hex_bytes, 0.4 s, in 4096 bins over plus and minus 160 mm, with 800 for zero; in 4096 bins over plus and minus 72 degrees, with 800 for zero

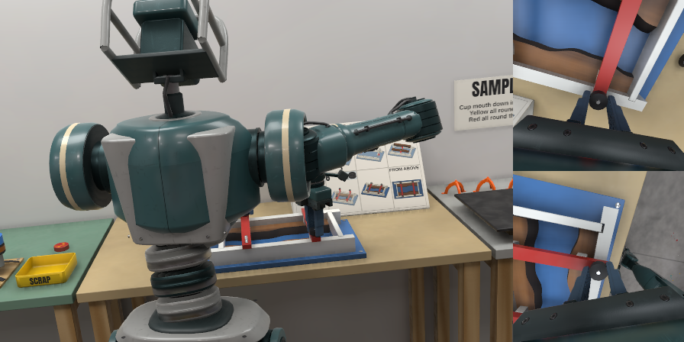R 101 567 1451, 0 100 0, 45 0 -89, 29. L -88 567 1645, 0 100 -1, -99 0 -12, 31. Base. Camera 1550, -2 26 96, 100 9 0

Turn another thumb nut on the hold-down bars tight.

8047FB8018098058BFFFF8037FE8018017FEB24FFF800800800
